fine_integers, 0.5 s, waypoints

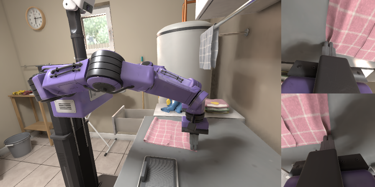R 604 -139 864, 0 0 -100, 100 -10 0, 2. L 624 65 864, 0 0 -100, -100 9 0, 3. Base. Camera 508 -629 1222, -22 94 -25, 98 21 -6
60446,-13882,86363,23232,21110,13,225,62399,6517,86362,-21199,23122,22,258,0,0,0

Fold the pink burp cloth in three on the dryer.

59909,-13828,87450,22326,20385,1447,0,61926,6601,87447,-20516,22379,-1677,0,0,-2,2
